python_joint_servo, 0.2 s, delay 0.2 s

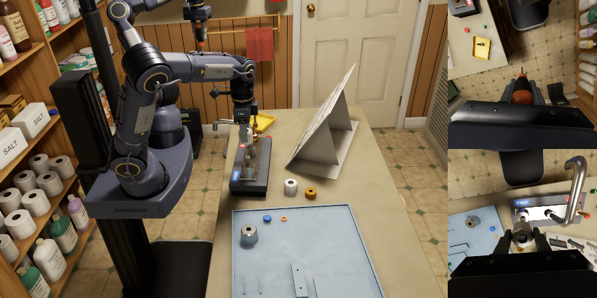R joints -9 26 27 101 -29 71 52, 398 -61 232, -1 0 -100, 6 100 0, 45. L joints -23 -28 -38 89 -37 105 45, 189 490 381, 0 -1 -100, -94 34 -1, 29. Torso joints 574. Base. Camera 489 -1055 867, -14 81 -57, 99 10 -10
right.servo_j([-0.157, 0.448, 0.477, 1.770, -0.509, 1.231, 0.913])
right.gripper.move(0.045)
left.servo_j([-0.396, -0.485, -0.663, 1.553, -0.650, 1.829, 0.785])
left.gripper.move(0.029)
torso.move(0.574)
base.move(0.000, 0.000, 0.000)

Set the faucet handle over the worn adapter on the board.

right.servo_j([-0.166, 0.431, 0.483, 1.735, -0.491, 1.281, 0.900])
right.gripper.move(0.036)
left.servo_j([-0.396, -0.485, -0.663, 1.552, -0.650, 1.830, 0.785])
left.gripper.move(0.000)
